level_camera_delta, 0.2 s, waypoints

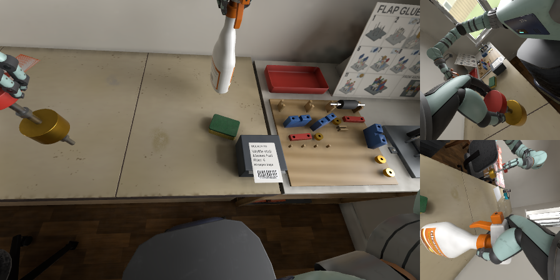R 64 179 426, -13 90 41, -95 0 -32, 25, tips 15 20 104, 16 59 105, 3 56 105. L -270 168 145, 0 100 0, -98 0 -20, 44, tips 13 -11 104, 17 -68 105, 3 -67 105. Base. Head -12 45. Camera 1188, 6 89 45, 100 -7 0

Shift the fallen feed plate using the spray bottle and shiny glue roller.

R507484470500502500485t500532487i501477491m501490496 L500498499500500500486t502463488i500523495m501515496 E500500
